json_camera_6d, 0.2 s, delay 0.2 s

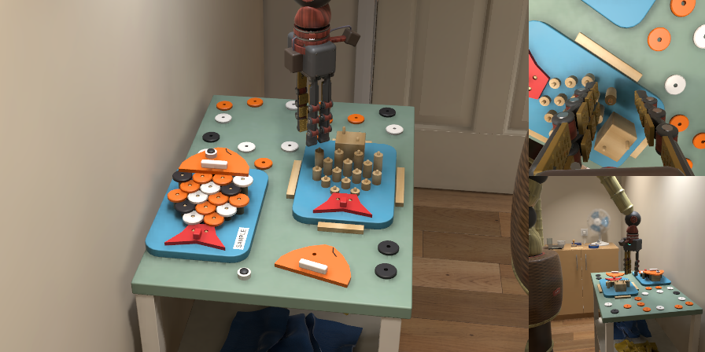R 85 -91 1578, 1 84 54, -46 -48 75, 43. Base. Camera 1669, -2 -84 -55
{"arm": {"position": [0.085, -0.091, 1.578], "rotation": [-0.887, 0.261, -0.381, -0.462, -0.475, 0.749], "gripper": 0.043}, "base": [0.000, 0.000, 0.000]}

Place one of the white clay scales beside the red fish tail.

{"arm": {"position": [0.054, -0.112, 1.658], "rotation": [-0.999, -0.014, 0.044, 0.045, -0.551, 0.834], "gripper": 0.043}, "base": [0.000, 0.000, 0.000]}
